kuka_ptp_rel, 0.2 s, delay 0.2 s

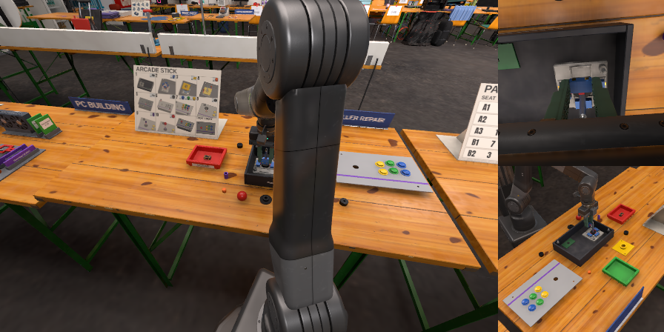R joints -40 28 88 0 64 -157, 454 246 79, 0 0 -100, -29 96 0, 27. Torso joints 380. Base. Camera -94 38 569, 67 33 -67, 45 -90 0

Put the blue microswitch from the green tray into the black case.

PTP_REL {A1 -0.07, A2 0.98, A3 0.80, A4 0.00, A5 -1.77, A6 0.07}
GRIP(17.8)
